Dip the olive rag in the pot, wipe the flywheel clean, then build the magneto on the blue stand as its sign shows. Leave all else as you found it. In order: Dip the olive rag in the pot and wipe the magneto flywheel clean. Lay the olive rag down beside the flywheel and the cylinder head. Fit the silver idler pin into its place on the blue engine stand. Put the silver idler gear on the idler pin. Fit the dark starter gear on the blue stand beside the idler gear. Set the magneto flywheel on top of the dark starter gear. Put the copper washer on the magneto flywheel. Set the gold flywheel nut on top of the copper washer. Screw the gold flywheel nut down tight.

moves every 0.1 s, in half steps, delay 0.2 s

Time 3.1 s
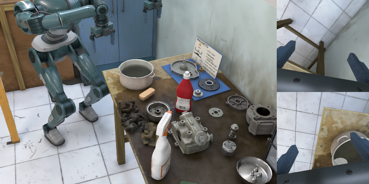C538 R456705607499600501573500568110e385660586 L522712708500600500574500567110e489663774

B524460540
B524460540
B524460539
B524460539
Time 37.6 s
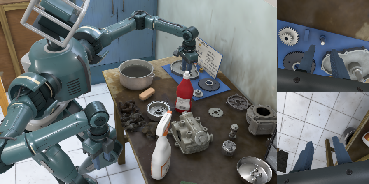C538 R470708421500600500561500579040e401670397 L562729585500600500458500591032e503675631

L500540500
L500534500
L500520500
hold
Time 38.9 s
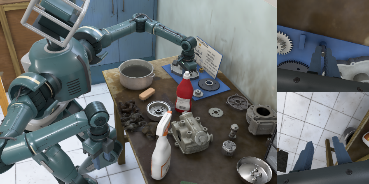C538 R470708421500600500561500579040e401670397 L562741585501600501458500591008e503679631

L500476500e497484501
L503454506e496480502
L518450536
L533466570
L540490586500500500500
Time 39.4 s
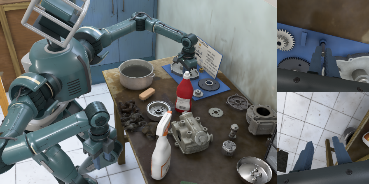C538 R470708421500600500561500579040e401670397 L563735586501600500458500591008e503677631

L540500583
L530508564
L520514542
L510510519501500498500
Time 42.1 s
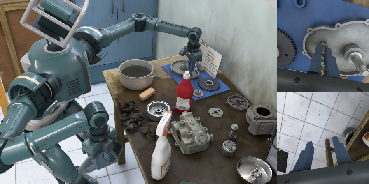C538 R470708421500600500561500579040e401670397 L573739607502600501458500591008e502679632

hold
hold
L503494499
L501488498
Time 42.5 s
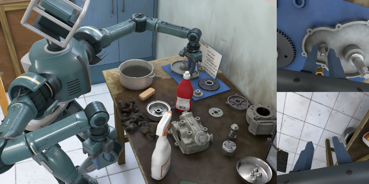C538 R470708421500600500561500579040e401670397 L573741607502600501458500591022e502680632

L499472497
L499460497499498502524
L502466485499488502500e504486493
L503482471500476500500e511488488
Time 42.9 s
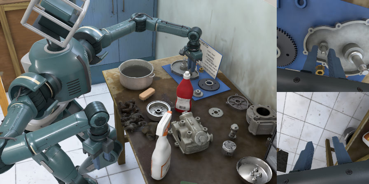C538 R470708421500600500561500579040e401670397 L573738607502600501458500591022e502679632

L503496460500468500500e514490485
L503502455500464500500e515494483
L504504454500462500500
L504504454500462500500
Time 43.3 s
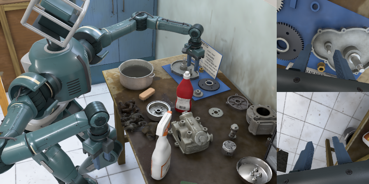C538 R470708421500600500561500579040e401670397 L574733601501600500445500583046e503676630

L505504456500462500500
L506504455500462500500
L506504455500462500500
L504504454500462500500
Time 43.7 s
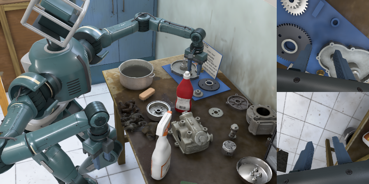C538 R470708421500600500561500579040e401670397 L574734591501600501423501564046e507676626

L503504455500464500500
L503504455500464500500
L504504454498462499500
L504504454498462499500
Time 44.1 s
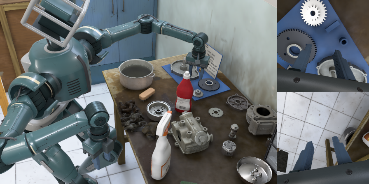C538 R470708421500600500561500579040e401670397 L575734582501600501409501540046e511676621

L505504456499462502500
L506504455499462502500
L504504458500466500500e511494474
L502502464501472498500
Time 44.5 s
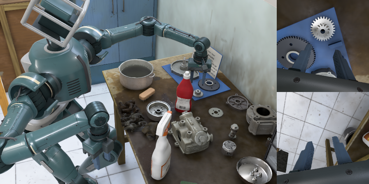C538 R470708421500600500561500579040e401670397 L576735572501600501401501513046e514676615

L502500480500482500500
hold
L500500500
hold
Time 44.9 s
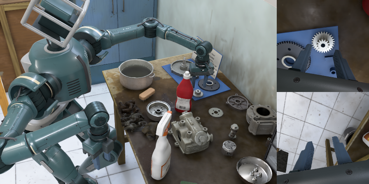C538 R470708421500600500561500579040e401670397 L577736564501600501400501492046e516676610

L500502500500504500500
L500516500500512500500
L500528500500520500500
L500532500
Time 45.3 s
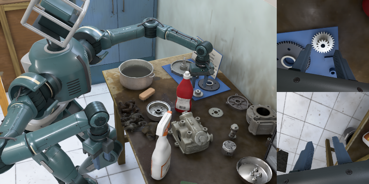C538 R470708421500600500561500579040e401670397 L577736564500600501400501493046e516676609

L500528500500506500500
L500526500
L500524500
L500514500
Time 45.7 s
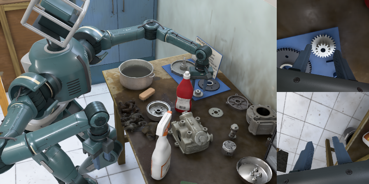C538 R470708421500600500561500579040e401670397 L577742564500600501400500503046e517678609

hold
hold
L500500500501500498460
L500500500501500498460
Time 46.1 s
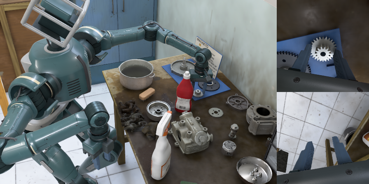C538 R470708421500600500561500579040e401670397 L577745564500600501400500503046e517680609

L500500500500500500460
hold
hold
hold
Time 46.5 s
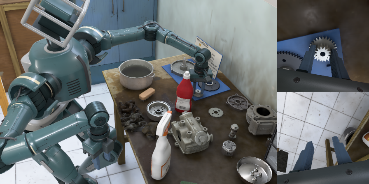C538 R470708421500600500561500579040e401670397 L577745564501600501400501503030e517680609

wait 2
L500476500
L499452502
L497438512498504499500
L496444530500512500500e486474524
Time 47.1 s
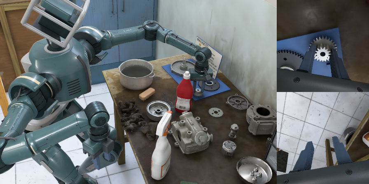C538 R470708421500600500561500579040e401670397 L577742564501600501400501503030e517679609

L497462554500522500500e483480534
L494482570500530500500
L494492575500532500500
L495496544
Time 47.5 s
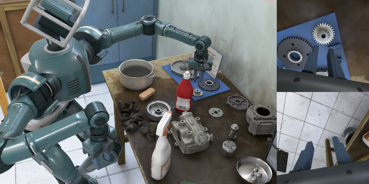C538 R470708421500600500561500579040e401670397 L576732573501600501401501515015e514675614

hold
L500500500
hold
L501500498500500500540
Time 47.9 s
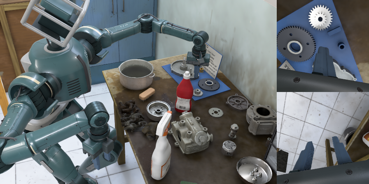C538 R470708421500600500561500579040e401670397 L575731580502600501403501526000e511675621

L501506482500496500540
L502512464500488500540
L504516449499484502537
L505518443501482503500
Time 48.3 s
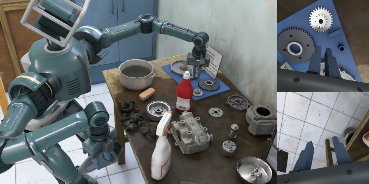C538 R470708421500600500561500579040e401670397 L575732578501600501403501523014e511675620

L503518451502484501500
L502512464500488500500
L502506480
hold
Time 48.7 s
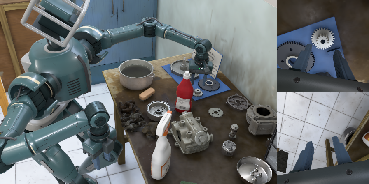C538 R470708421500600500561500579040e401670397 L576736567500600501401500511046e515676612

hold
hold
L500514500500494500500
L500528500500490500500
L502532501500492500500
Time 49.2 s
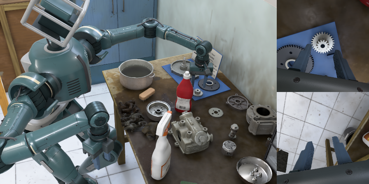C538 R470708421500600500561500579040e401670397 L576736566500600501400500510046e516677611

L502528501
L500526500
L500522500
L500514500
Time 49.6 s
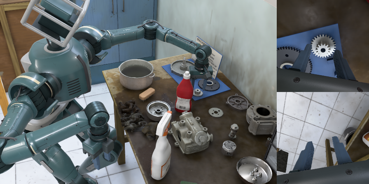C538 R470708421500600500561500579040e401670397 L576742566500600501400500505046e516679610

hold
hold
L500500500500500500460
L500500500500500500460
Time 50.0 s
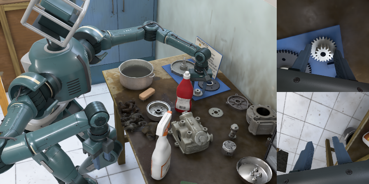C538 R470708421500600500561500579040e401670397 L576745566500600501400500505046e516680610

L500500500500500500460
L500500500500500500467
hold
hold
